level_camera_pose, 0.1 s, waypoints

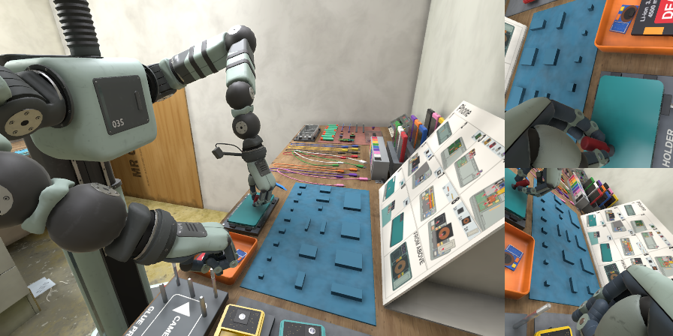R -69 287 295, 18 98 10, 87 -21 46, 0, tips 18 37 68, 15 39 104, 5 36 63, -9 34 56. L -10 336 597, -20 92 33, -60 -38 71, 4, tips 12 -31 104, 20 -49 105, 6 -47 105, -9 -36 47. Base. Camera 381, -2 38 93, 100 6 0
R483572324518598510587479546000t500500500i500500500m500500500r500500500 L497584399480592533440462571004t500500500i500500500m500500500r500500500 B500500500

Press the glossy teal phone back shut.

Ri500501500r500500501 L497582400485595527439469573000t501492498i498506498m500502499
